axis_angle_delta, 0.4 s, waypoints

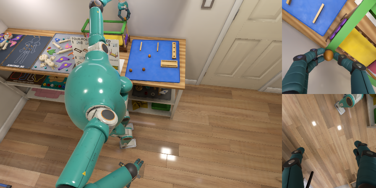R 112 -456 64, 1 1 -100, 64 77 1, 126, tips 0 -75 146, 12 74 147, -12 74 147. L 248 775 250, 0 -1 -100, -97 -26 0, 21, tips 0 20 145, 12 -18 146, -12 -18 147. Base. Camera 195 -501 1024, 5 51 -86, 98 -19 -5

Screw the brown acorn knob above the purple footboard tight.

right index: 0.0 0.0 0.0; middle: 0.0 0.0 0.0
left position: -0.1 0.2 0.0; rotation: 0.00 -0.01 -1.00 48.8; gripper: 0.1; thumb: 0.0 -2.7 -1.3; index: 0.0 2.2 -0.8; middle: 0.0 2.2 -1.0
base: 0.0 0.0 0.0
